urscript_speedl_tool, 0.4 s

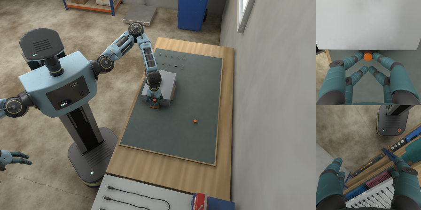R -621 903 337, 0 100 0, 78 0 63, 112, tips 19 -66 131, 19 66 131, -19 66 131, -19 -66 131. L -16 1056 827, 0 100 0, 97 0 -23, 17, tips 19 16 131, 19 -18 131, -19 -8 131, -19 8 131. Base. Camera 1135, 1 80 61, 100 -1 0

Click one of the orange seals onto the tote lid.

speedl(in_tool([0.000, 0.000, 0.000, 0.00, 0.00, 0.00]), a=5) # right
rq_move(0) # right
set_thumb([0.000, 0.000, 0.000]) # right
set_index([0.000, 0.000, 0.000]) # right
set_middle([0.000, 0.000, 0.000]) # right
set_ring([0.000, 0.000, 0.000]) # right
speedl(in_tool([0.000, 0.000, 0.000, 0.00, 0.00, 0.00]), a=5) # left
rq_move(255) # left
set_thumb([0.000, -0.055, -0.029]) # left
set_index([0.000, 0.077, -0.040]) # left
set_middle([0.000, 0.068, -0.048]) # left
set_ring([0.000, -0.066, -0.050]) # left
set_base([0.000, 0.000, 0.000])
